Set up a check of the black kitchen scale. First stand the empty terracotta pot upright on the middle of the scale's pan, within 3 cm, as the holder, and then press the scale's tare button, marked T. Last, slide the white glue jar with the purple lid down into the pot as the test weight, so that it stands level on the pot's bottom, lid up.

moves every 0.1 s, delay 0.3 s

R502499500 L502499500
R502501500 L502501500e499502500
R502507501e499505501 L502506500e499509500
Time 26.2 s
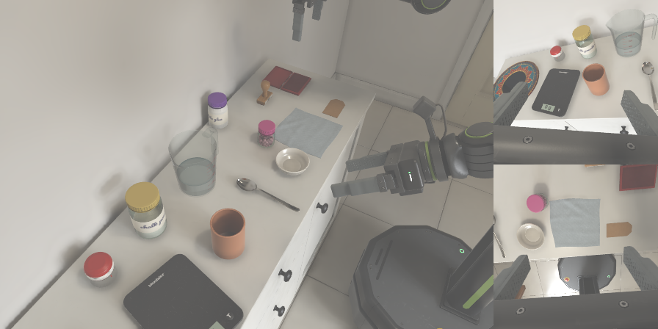C547 R540630490500600500549500587110e609601487 L543629366415550517541542581110e615564299

R502514501e499513501 L501513500e499516500
R502520500e499517500 L501520501e504526500
R501524500e500520500 L501525501e511537500
R502522500e499519500 L502522500e506530500
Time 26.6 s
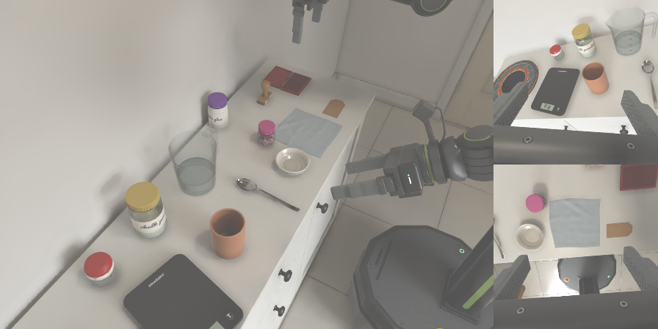C547 R540632490500600500549500587110e609603487 L543632365415550517541542581110e615566299

R502518500e499518500 L502518500e499520500
R502518501e498517501 L502517501e497518500
R502518501e499517501 L501518501e498519500
R502518500e499517500 L501517501e497518500
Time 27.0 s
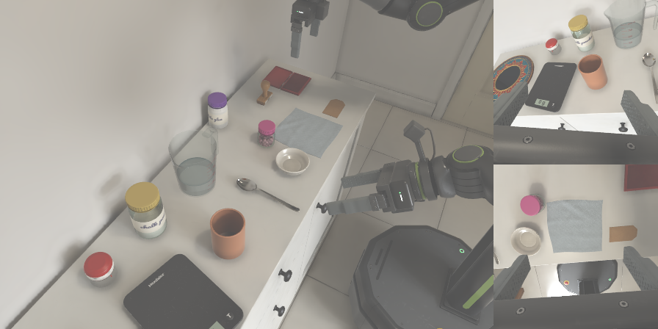C547 R540643490500600500549500587110e609612487 L543642365415550517541542581110e619579299

R502518500e499517500 L502518500e499519500
R502518500e499517501 L502518500e498518500
R502517500e498517501 L502518500e497518500
R502516501e498517501 L502516500e493513500
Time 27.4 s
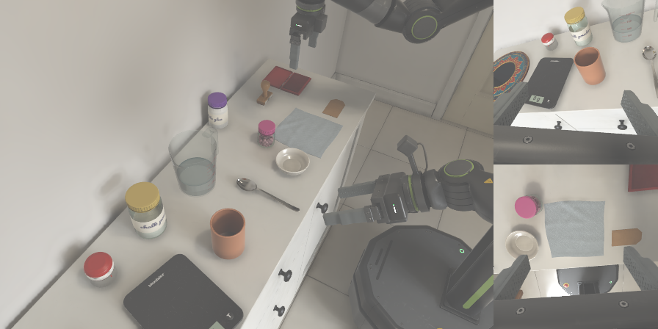C547 R540651490500600500549500587110e609621487 L543651366415550517541542581110e618587299

R502512501e497514501 L501511500e486502501
Re498506501 L501504501e489498501
Le497500500
hold
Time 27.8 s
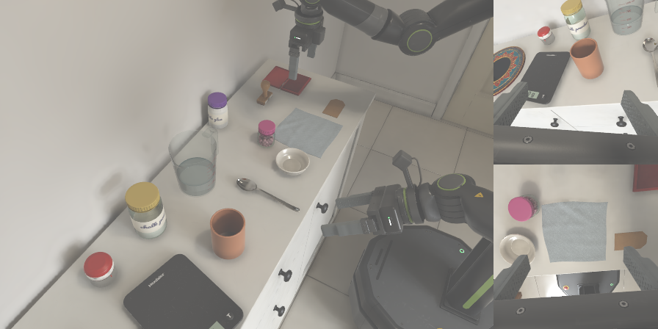C547 R540659490500600500549500587110e609629487 L543659365415550517541542581110e617595299

R502500500
hold
L500500500500500500496
L496502502501498499500
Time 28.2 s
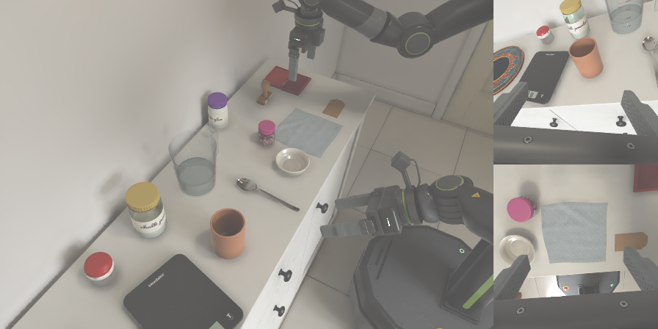C547 R540660490500600500549500587110e609631487 L543659366415550517541542581110e614594299

L490505504502496497500
L483509506504493494500
L476512508506491491500
L471515511507489490500
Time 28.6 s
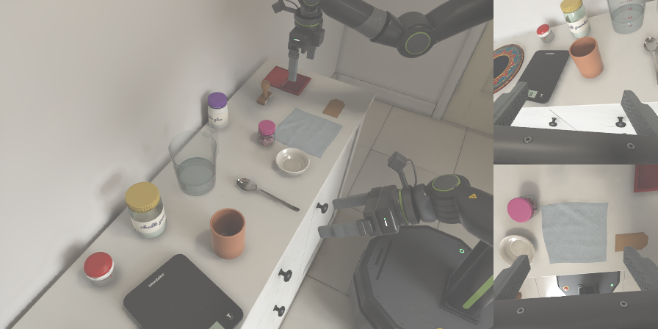C547 R540660490500600500549500587110e608631487 L541660366415551516540541582110e615597299

L468516513507488489500
L469516514507489489500
L469516513507489489500
L469516513507488489500
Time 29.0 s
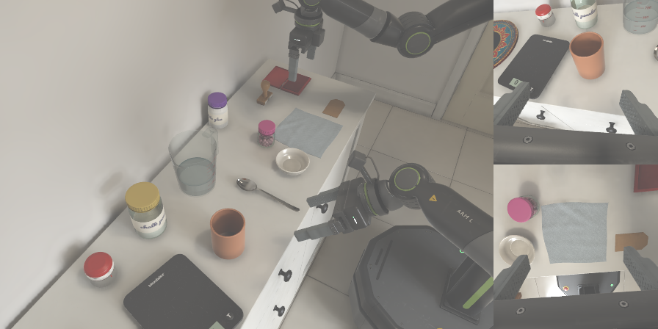C547 R540660490500600500549500587110e609631487 L529667370421561508531528591106e614618304

L469516513507488489500
L470516512507488489500
L471515512507488489500
L475512511506490491500
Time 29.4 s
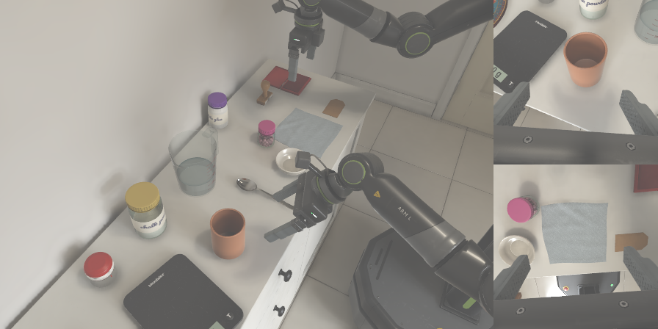C547 R540660490500600500549500587110e609631487 L514674376432573502517513598106e603640320

L481509509504492493500
L488505506502495496500
L495502503501497498500
L499500501
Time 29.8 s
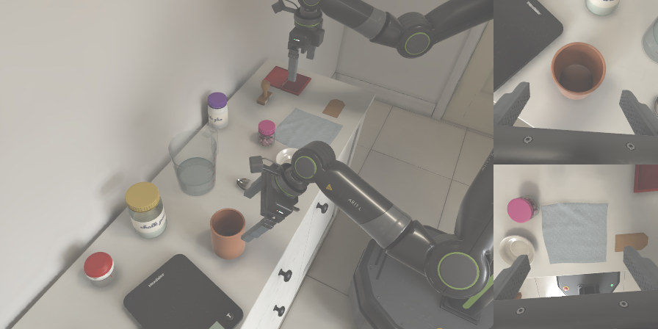C547 R540660490500600500549500587110e609631487 L501681380444583499502502600106e591649336

hold
hold
hold
hold
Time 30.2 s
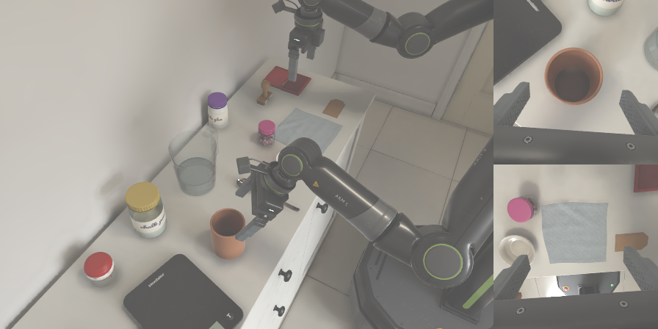C547 R540660490500600500549500587110e609631487 L499683382447585498498500600106e586651341

hold
L502498500
L503497500
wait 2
L501499500
L501500500
